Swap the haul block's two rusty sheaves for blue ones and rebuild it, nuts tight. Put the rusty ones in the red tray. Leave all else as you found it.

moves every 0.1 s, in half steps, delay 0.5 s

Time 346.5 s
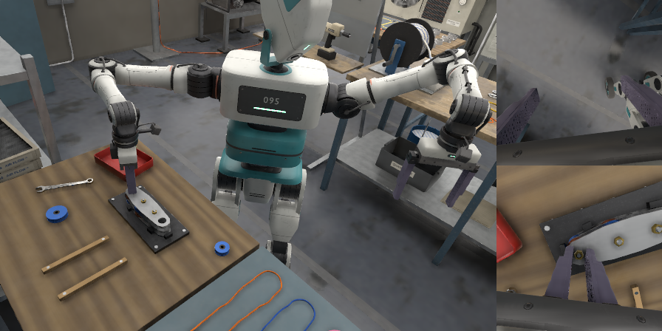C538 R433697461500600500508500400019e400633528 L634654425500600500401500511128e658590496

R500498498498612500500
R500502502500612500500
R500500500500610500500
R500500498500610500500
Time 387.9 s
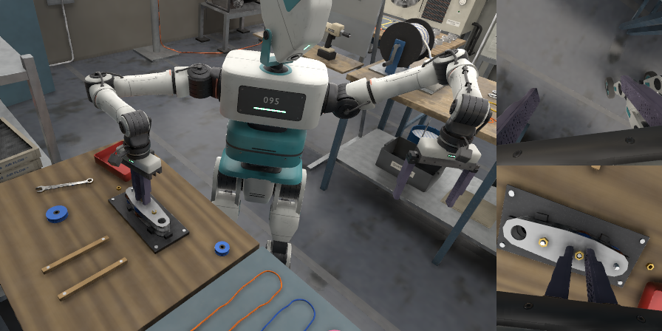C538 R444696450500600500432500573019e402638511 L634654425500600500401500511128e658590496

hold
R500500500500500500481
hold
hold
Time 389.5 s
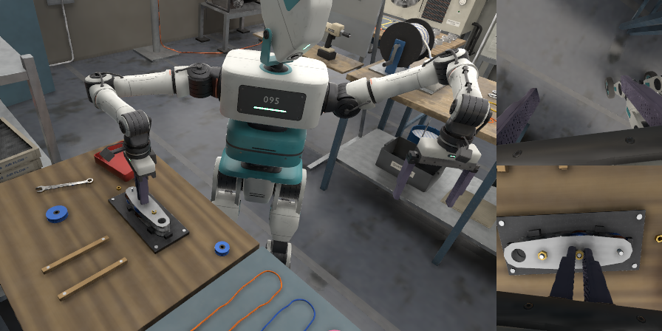C538 R444696450500600500423500564012e402638511 L634654425500600500401500511128e659590496

R500500500500390500500
R500500500500390500500
R500500500500390500500
R500500500500390500500
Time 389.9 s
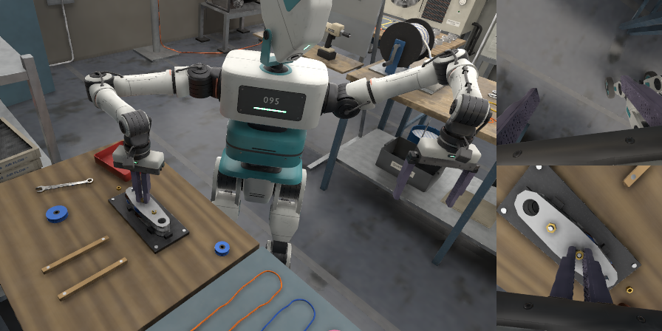C538 R444696450500600500401500485012e402638511 L634654425500600500401500511128e659590496

R500500500500392500500e500496500
R500500500500390500500
R500500500500390500500
R500500500500390500500
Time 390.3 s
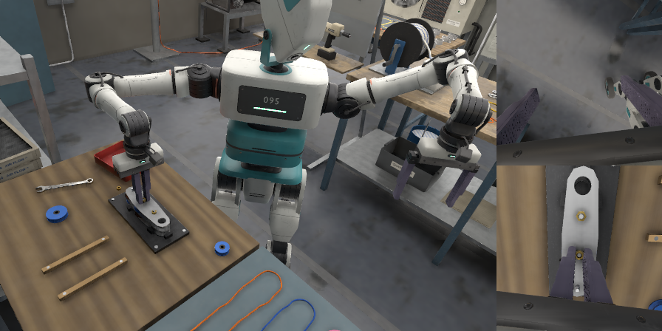C538 R444696450500600500436500423012e402638511 L634654425500600500401500511128e658590496

R500500500500390500500
R500500500500390500500
R500500500500390500500e497494503
R500500500500398500500
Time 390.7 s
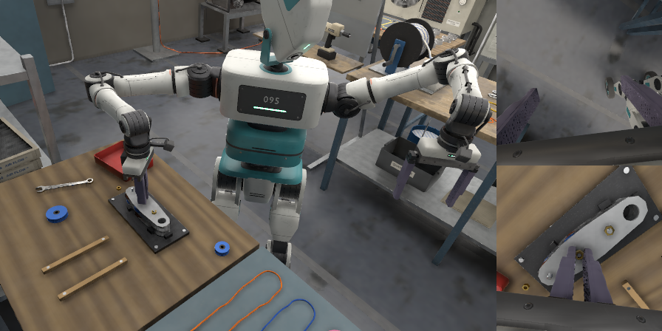C538 R444696450500600500514500401012e402638511 L634654425500600500401500511128e659590496

R500494500500436500500
R500490500
R500492500
R500496500500500500500
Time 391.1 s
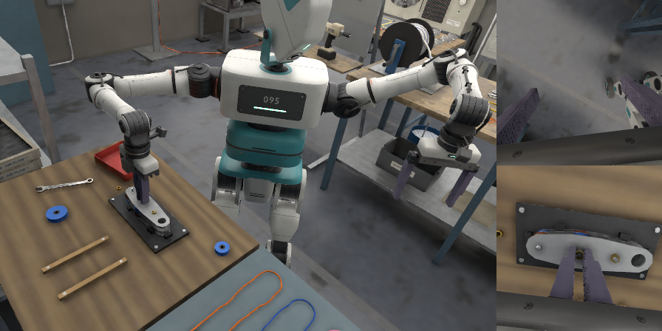C538 R444696450500600500583500444012e402638512 L634654425500600500401500511128e659590496

hold
hold
R500492500
R502484502500504500500
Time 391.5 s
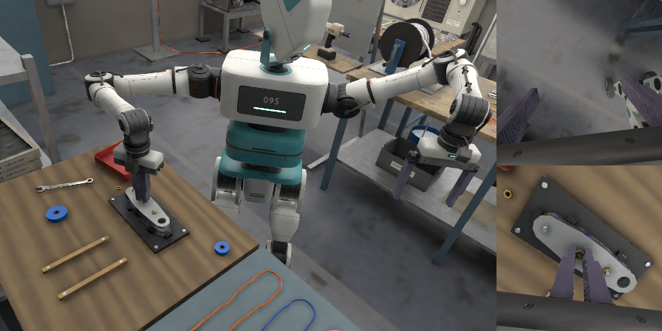C538 R444695450500600500595500469012e402637511 L634654425500600500401500511128e658590496

R514482511500516500500
R527488526500530500500
R541498539500538500500
R547512547500538500500
R545530546500538498500
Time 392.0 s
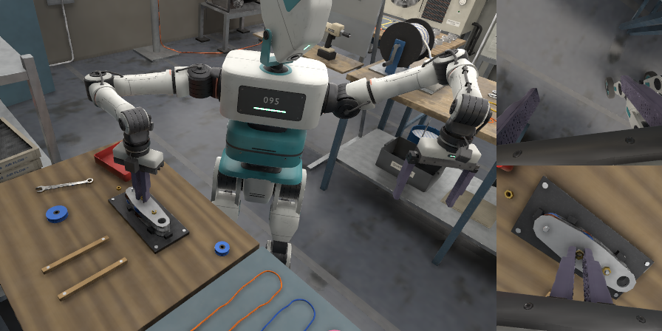C538 R444693450500600500595500469012e402637511 L634654425500600500401500511128e658590496

R540546541502538498500
R535556536502538498500
R531558529500538500500
R522552521500540500500
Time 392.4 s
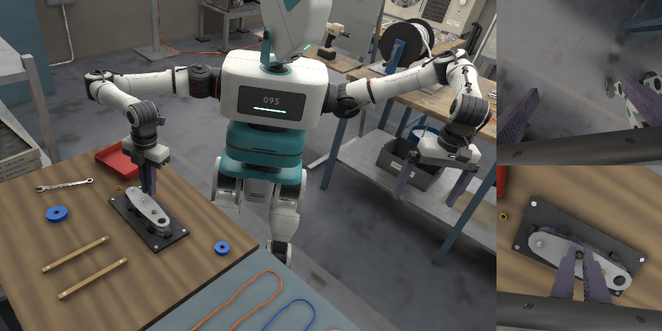C538 R451692456499600499585500448012e402637512 L634654425500600500401500511128e658590496

R514544513500536498500
R505532505498522498500
R500518500
R500510500
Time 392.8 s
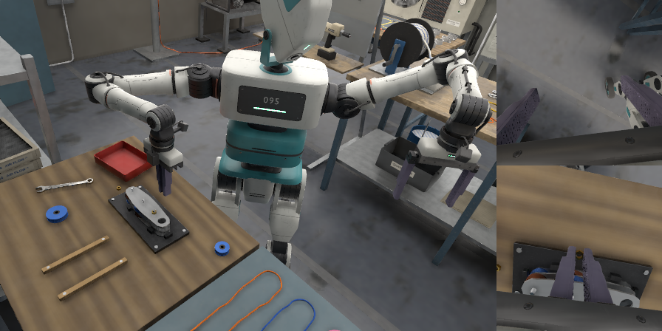C538 R460702465499600500567501426012e402640513 L634654425500600500401500511128e658590496

R500506500500500500511
hold
hold
hold
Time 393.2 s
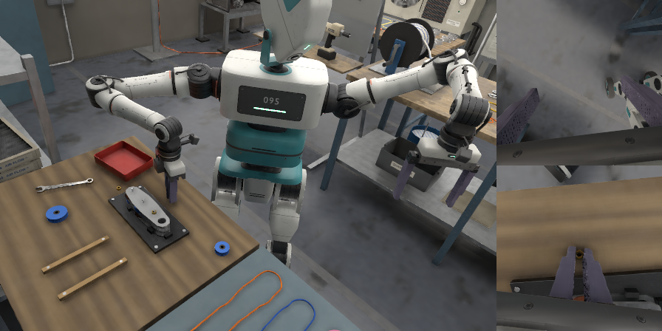C538 R462711467500600500550500413012e402642513 L634654425500600500401500511128e658590496

hold
hold
R500490500
R500476498500502500500
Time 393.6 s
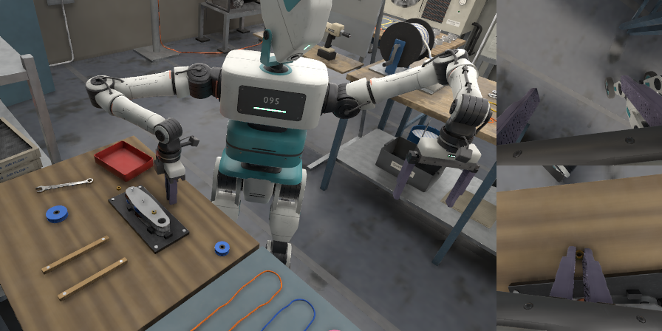C538 R462712468500600500549500413023e402642513 L634654425500600500401500511128e658590496

R499460494500514500500
R497446487502526500500
R492438470502530500500e503480478
R488438452500532500500
R482450439500532500500
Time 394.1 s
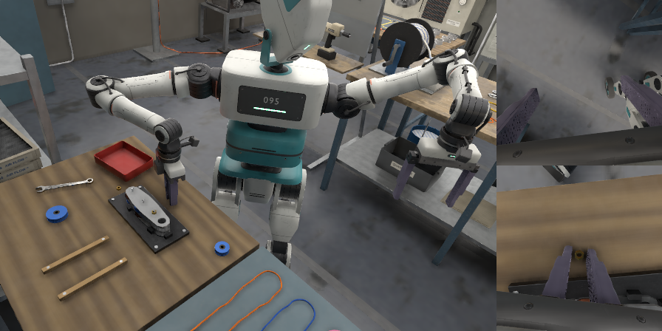C538 R462710467500600500549500413023e402642513 L634654425500600500401500511128e658590496

R480466428500532500500
R478480420500532500500
R478490422500530502500
R484504441500530502500
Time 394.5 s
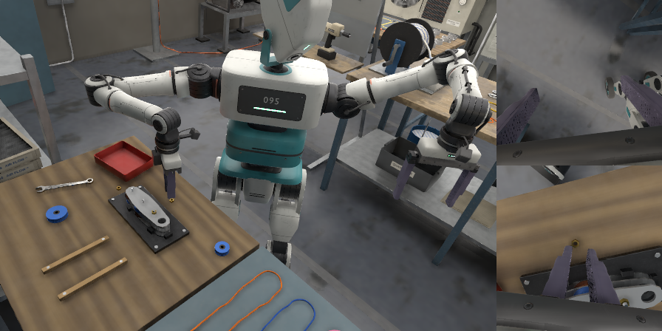C538 R461698462500600500532500405023e403638509 L634654425500600500401500511128e658590496

R489516463498530502500
R495514483498518500500
R499504496498506500500
hold
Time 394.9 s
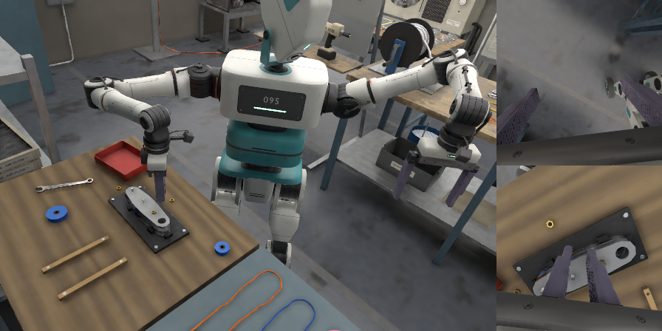C538 R456691446500600501508501400023e407638499 L634654425500600500401500511128e659590496

hold
R500500500500512500500
R500502500500532500500
R500502500500564500500
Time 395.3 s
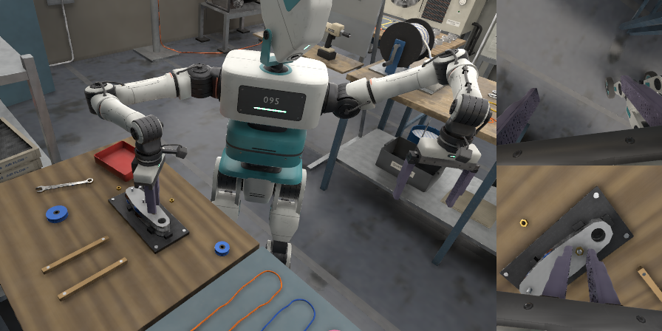C538 R454693439500600501491501400023e408639497 L634654425500600500401500511128e659590496

R500500500500594500500
R500498500500606500500
R500500500500610500500e497494503
R500500500500610500500
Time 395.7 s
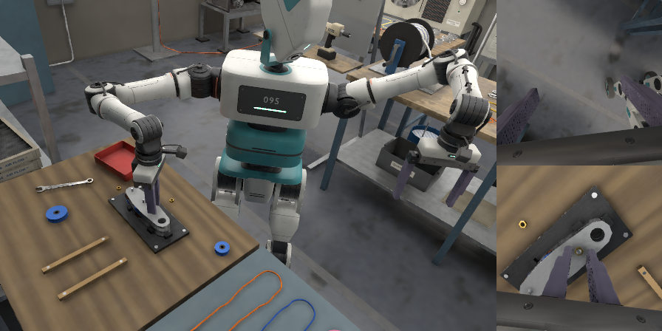C538 R454693440500600500479500402023e408639497 L634654425500600500401500511128e659590496

R500500500500610500500
R500500500500610500500
R500500500500610500500
R500500500500610500500
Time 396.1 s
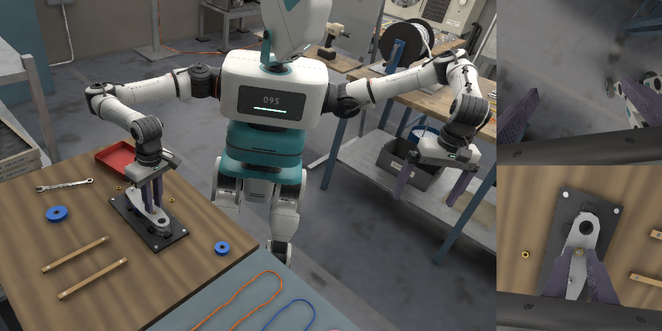C538 R454693439500600500424500435023e408639497 L634654425500600500401500511128e659590496

R500500500500610500500
R500500500500610500500
R500500500500610500500e498492502
R500500500500610500500
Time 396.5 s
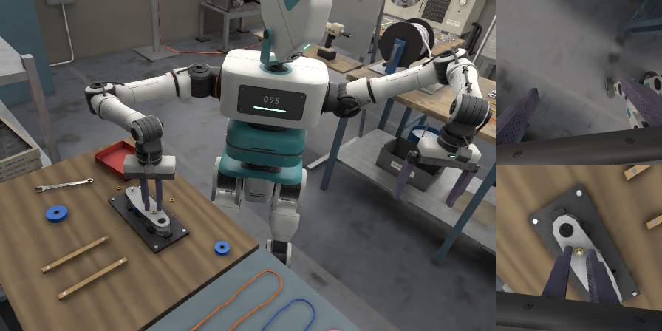C538 R454693439500600500401500513023e408639497 L634654425500600500401500511128e659590496

R500500500500604500500
R500504500500574500500
R500508500500542500500
R500514500500528500500
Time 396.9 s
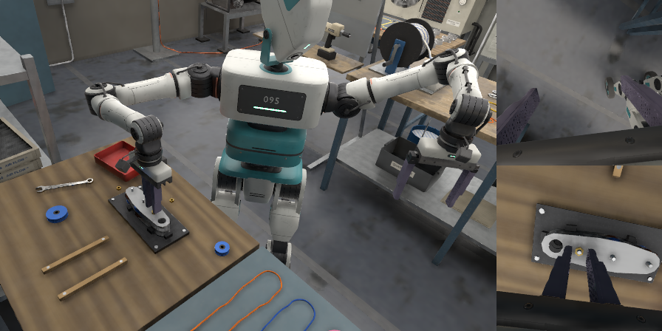C538 R454693440500600500443500582023e408639497 L634654425500600500401500511128e659590496

R500520502500526500500
R500518502500524500500
R500510500500522500477
hold
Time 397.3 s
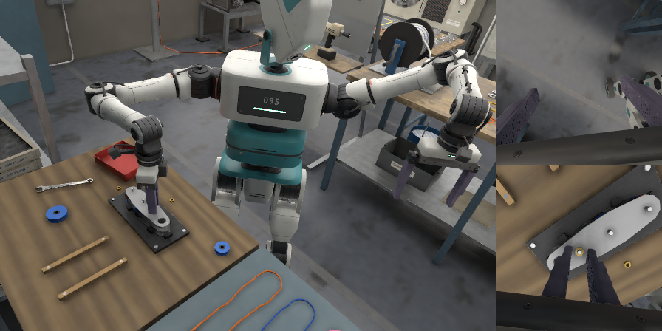C538 R454694439500600500507500600023e408639497 L634654425500600500401500511128e658590496

R500500500500498500500
R500500500500484500500
R500500500500470500500
R500500500500440500500
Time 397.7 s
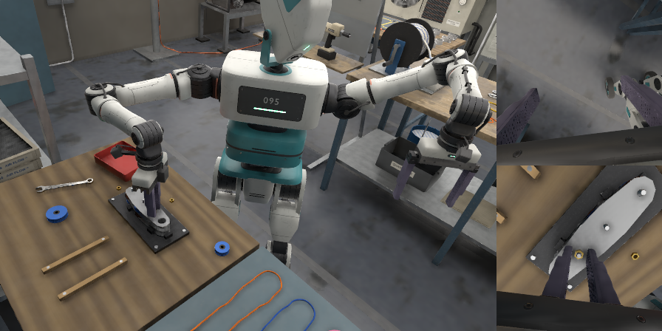C538 R454697440500600500523500597023e408641497 L634654425500600500401500511128e658590496

R500500500500408500500
R500500500500392500500
R500500500500390500500
R500500500500390500500
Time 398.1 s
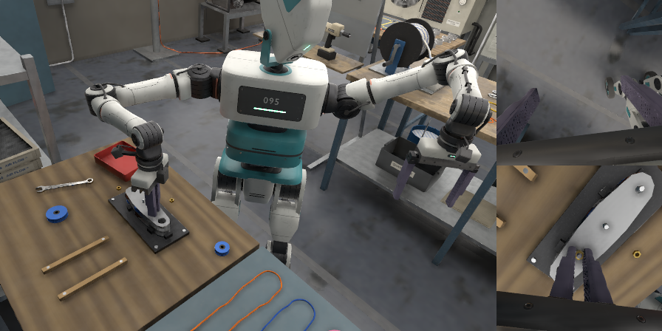C538 R454698440500600500519500598012e408641497 L634654425500600500401500511128e658590496

R500500500500390500500e497492503
R500500500500390500500
R500500500500390500500
R500500500500390500500
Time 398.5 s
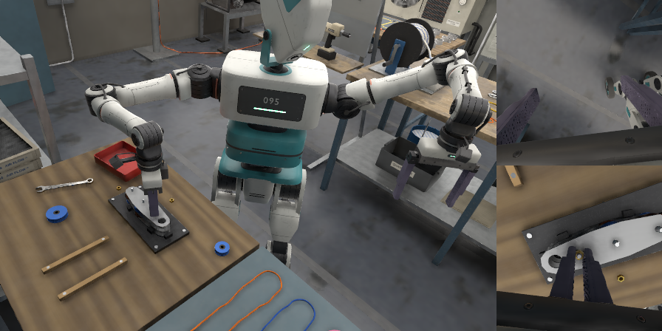C538 R454698440500600500443500582012e408641497 L634654425500600500401500511128e658590496

R500500500500390500500
R500500500500390500500
R500500500500390500500
R500500500500390500500
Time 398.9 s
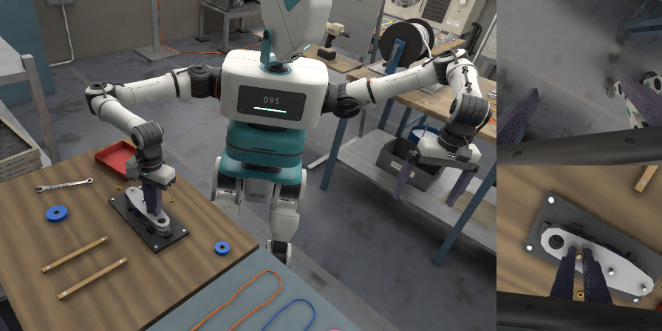C538 R454698440500600500401500513012e408640497 L634654425500600500401500511128e659590496

R500500500500390500500e497494503
R500500500500390500500
R500500500500390500500
R500500500500390500500
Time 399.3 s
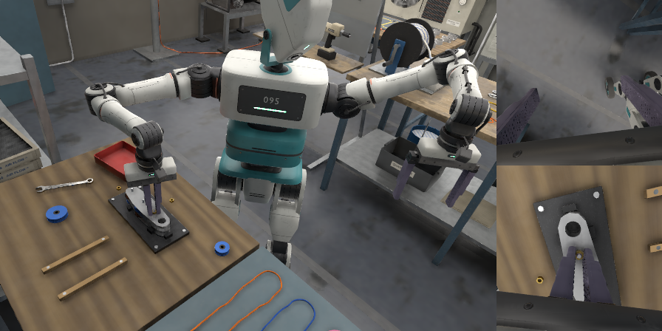C538 R454698440500600500417500444012e408640497 L634654425500600500401500511128e659590496

R500500500500390500500
R500500500500390500500
R500500500500390500500
R500500500500390500500e497496503
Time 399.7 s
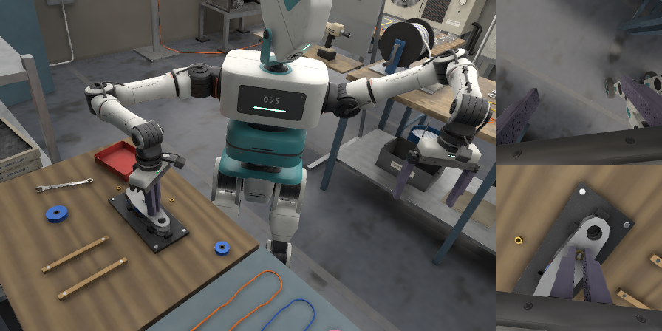C538 R454697440500600500486500401012e407640497 L634654425500600500401500511128e659590496

R500500500500390500500
R500500500500390500500
R500500500500390500500
R500500500500390500500
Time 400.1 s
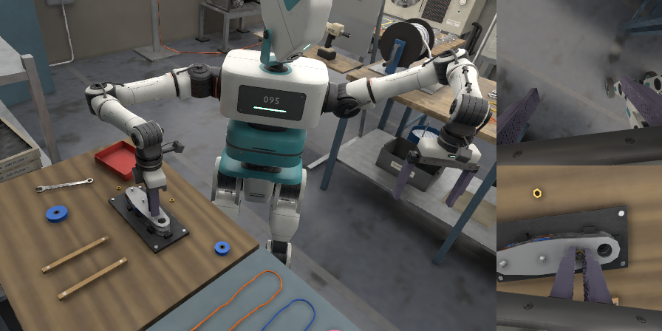C538 R454697440500600500564500423012e408640497 L634654425500600500401500511128e659590496

R500500500500398500510
R500500500500436500507
hold
hold
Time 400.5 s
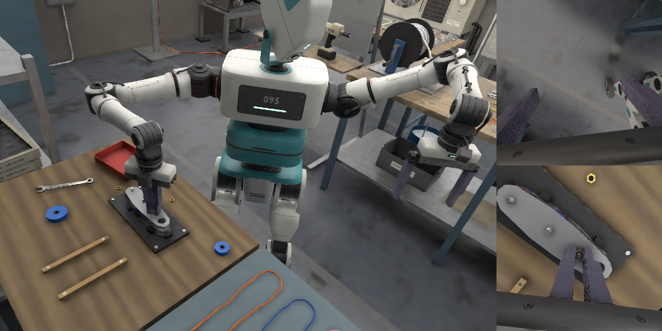C538 R454697440500600500600500496012e407640497 L634654425500600500401500511128e659590496

hold
hold
hold
hold
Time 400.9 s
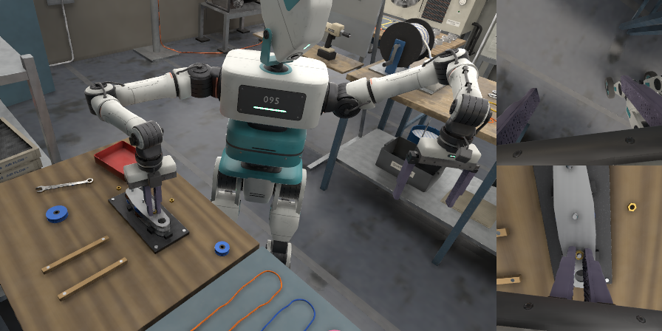C538 R454697440500600500585500553012e407640497 L634654425500600500401500511128e659590496

R500500500500526500500e498490502
R500500500500554500500
R498498500500580500500
R500500500500600500500
R500502502500608500500
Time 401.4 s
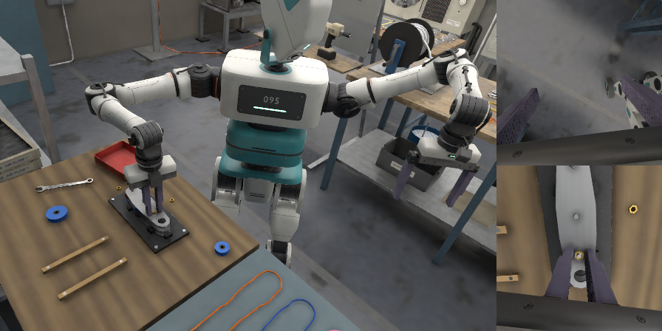C538 R454697440500600500585500552019e408640497 L634654425500600500401500511128e659590496

R500500502500610500500
R500498500500610500500
R500500498500610500500
R500502500500610500500
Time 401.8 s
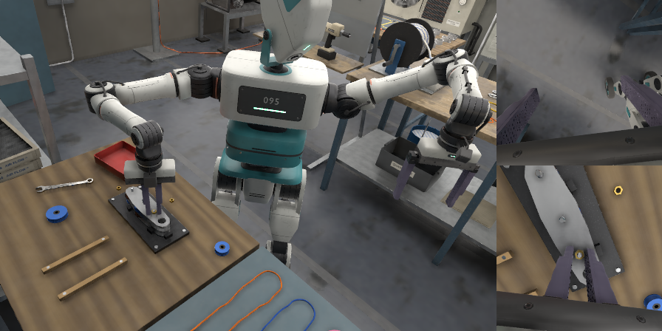C538 R454697440500600500599500488019e407639497 L634654425500600500401500511128e658590496

R500500500500610500500
R500500500498610500500e497496505
R500500500498610500500
R500500500500610498500
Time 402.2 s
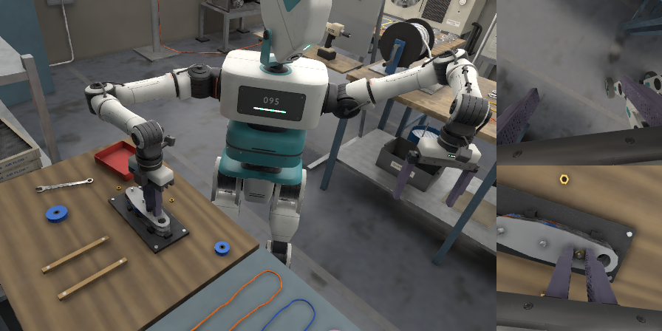C538 R454697440499600500558501418019e408640497 L634654425500600500401500511128e658590496

R500500500500610498500
R500500500500610500500
R500500500500610500500
R500500500500610500500e500494498
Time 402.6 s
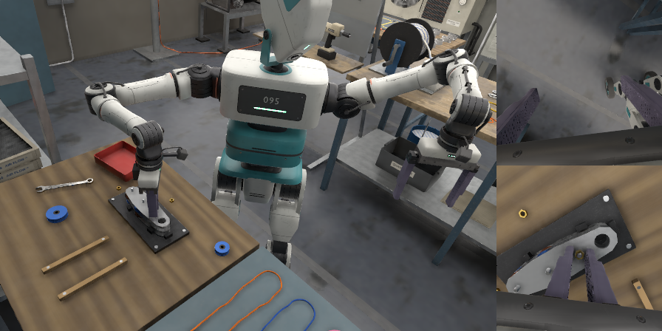C538 R454697440499600500488500401019e407639497 L634654425500600500401500511128e659590496

R500500500500610500500
R500498500500610500500
R500500500500610500500
R500502500500610500500
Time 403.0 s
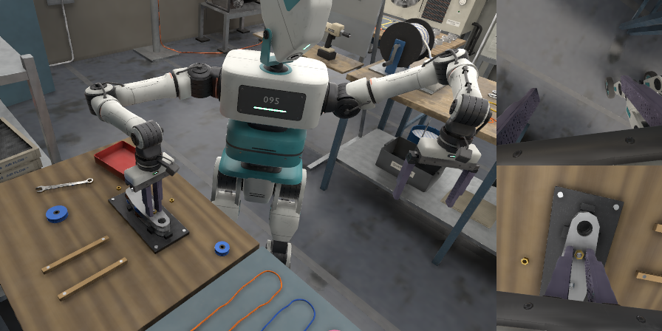C538 R454697440500600500413500451019e407640497 L634654425500600500401500511128e659590496

R500500500500608500500
R500500500500608500500
R500500500500610500500
R500500500500610500500
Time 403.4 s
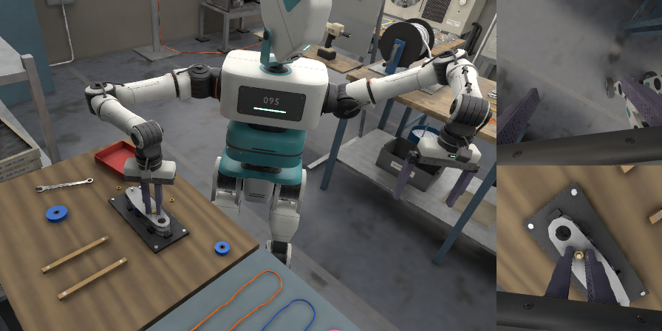C538 R454697440500600500405500532019e407640497 L634654425500600500401500511128e658590496

R500500500500602500481e500494500
R500500500500560500500
R500500500500514500500
R500500500500478500500
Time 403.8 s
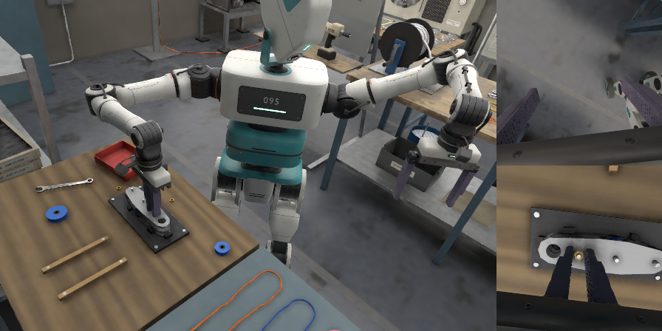C538 R454697440500600500450500587019e407641497 L634654425500600500401500511128e658590496

R500500500500452500500
R500500500500424500500
R500500500500400500500
R500500500500392500500
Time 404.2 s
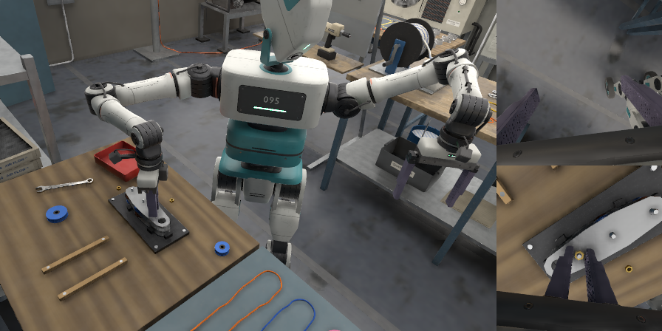C538 R454697440500600500491500600013e407640498 L634654425500600500401500511128e659590496

R500500500500390500500
R500500500500390502500
R500500500500390502500
R500500500500390500500e497496503
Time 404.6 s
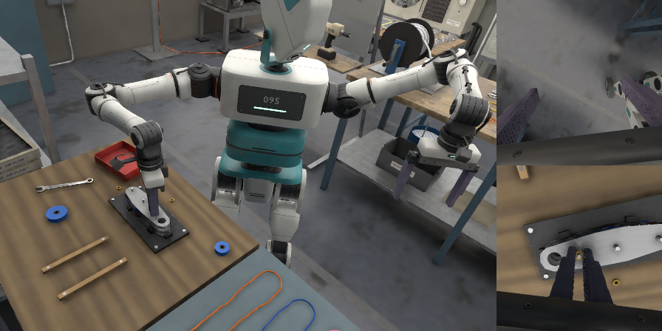C538 R454697440500600500443500582012e407640498 L634654425500600500401500511128e659590496

R500500502500390500500
R500500502500390500500
R498500500500390500500
R498500500500390500500
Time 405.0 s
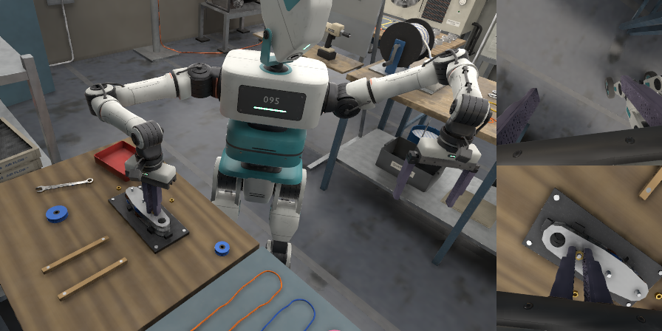C538 R454697440500600500400500503012e408641497 L634654425500600500401500511128e659590496

R498500500500390500500
R500500500500390502500e498492502
R498500500500392502500
R498500500500390500500
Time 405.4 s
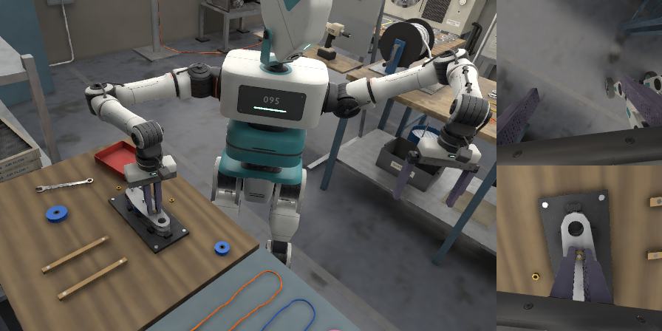C538 R454697440500600500431500428012e407640498 L634654425500600500401500511128e659590496

R498500500500390500500
R498500500500390502500
R498500500500390502500
R498500500500390502500
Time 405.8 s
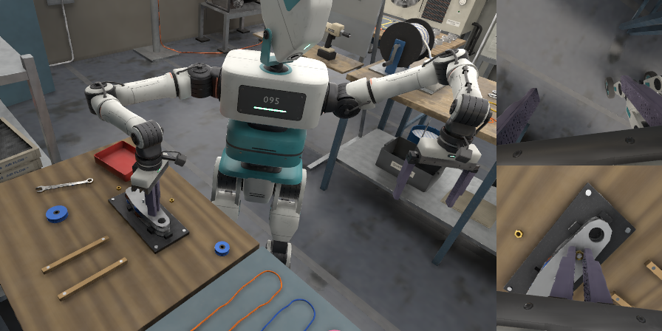C538 R454697440500600500507500400012e407639498 L634654425500600500401500511128e659590496

R498500500500390502500
R500500500500390502500
R500500500500390500500e500490498
R500500500500390500500
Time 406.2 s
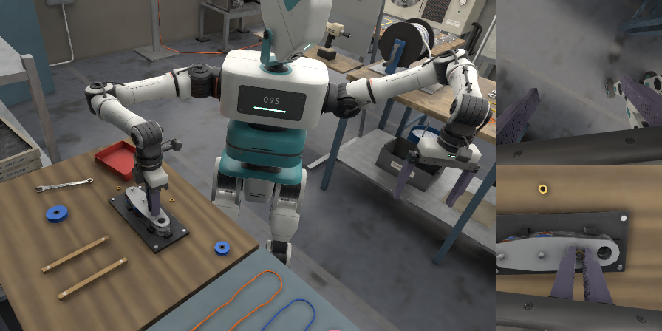C538 R454697440500600500572500430012e407640498 L634654425500600500401500511128e659590496

R500500500500398500510
R500500500500436500507
hold
hold
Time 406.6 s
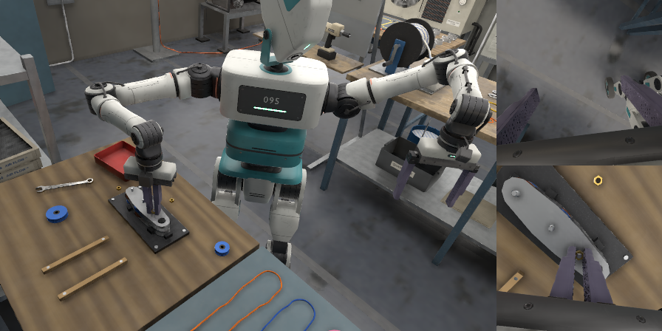C538 R454697440500600500599500517012e407639498 L634654425500600500401500511128e659590496

hold
hold
hold
hold
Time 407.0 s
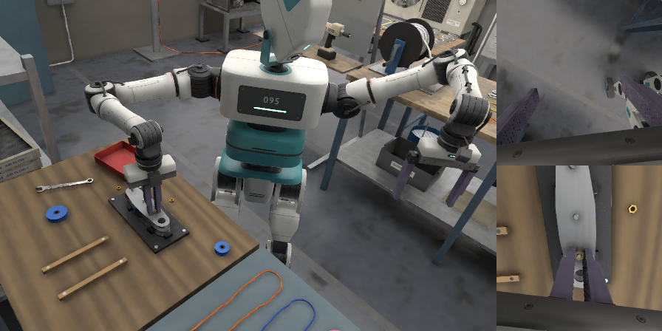C538 R454697440500600500585500553016e407639498 L634654425500600500401500511128e659590496

R500500500500524500500
R500500500500554500500
R500500500500582500500
R500500500500600500500
R500500500500608500500
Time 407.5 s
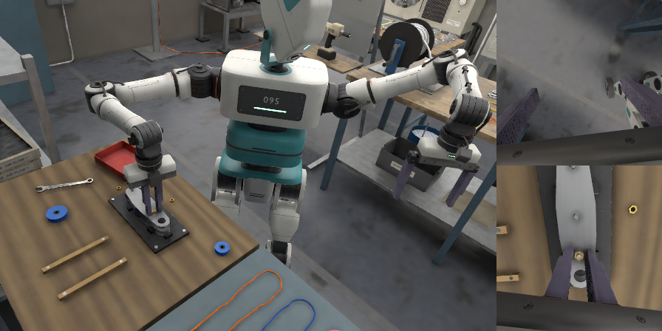C538 R454697440500600500585500552019e407639498 L634654425500600500401500511128e659590496

R500500500500610500500
R500500500500610500500
R500500498500610500500e500496498
R500500498500610500500
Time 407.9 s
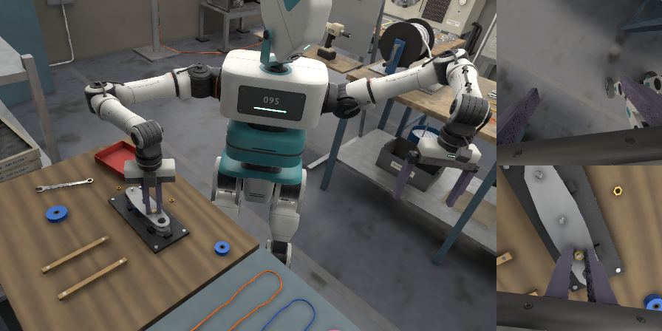C538 R454697440500600500599500488019e407639498 L634654425500600500401500511128e659590496

R500500500500610500500
R500500502500610500500
R500500500498610500500
R500500500498610500500
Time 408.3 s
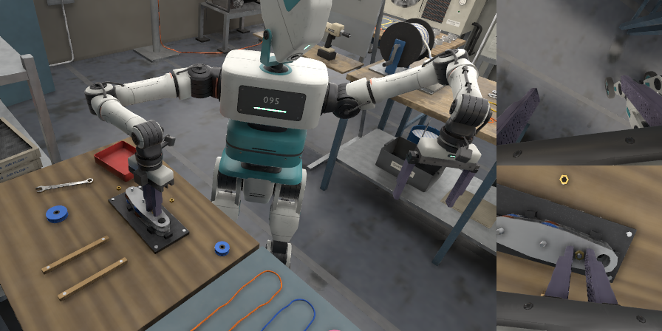C538 R454697440500600500558500418019e407639497 L634654425500600500401500511128e659590496

R500500500500610498500e500494500
R500500500500610498500
R498500500500610500500
R500500500500610500500
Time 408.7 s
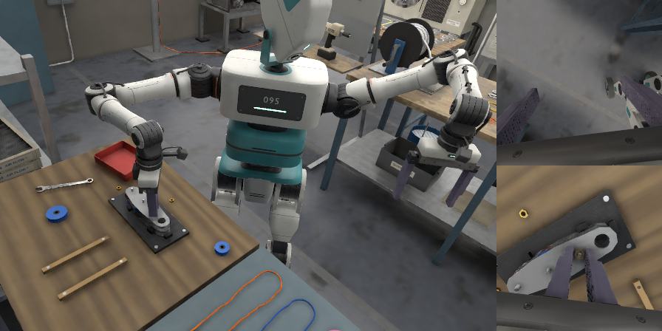C538 R454697440499600500488500401019e408640497 L634654425500600500401500511128e659590496

R500500500500610500500
R500500500500608500500
R500500500500610500500
R500500500500610500500
